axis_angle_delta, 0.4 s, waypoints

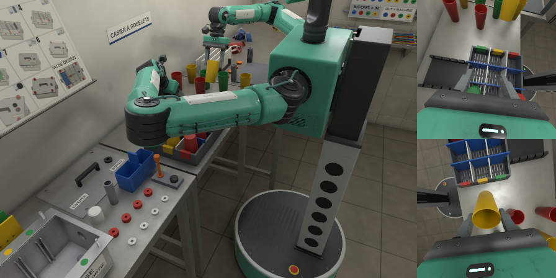R 497 -128 1070, -2 32 -95, 100 5 0, 59. L 529 154 1038, 2 -64 -77, -100 -4 1, 64. Base. Camera -105 993 1618, 40 -68 -61, -88 -48 -4

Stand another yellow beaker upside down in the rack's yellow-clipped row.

right position: 0.3 5.0 1.3; rotation: 1.00 0.06 0.00 25.9; gripper: 4.9
left position: -1.5 -2.7 3.4; rotation: -1.00 -0.04 0.00 25.8
base: 0.0 0.0 0.0
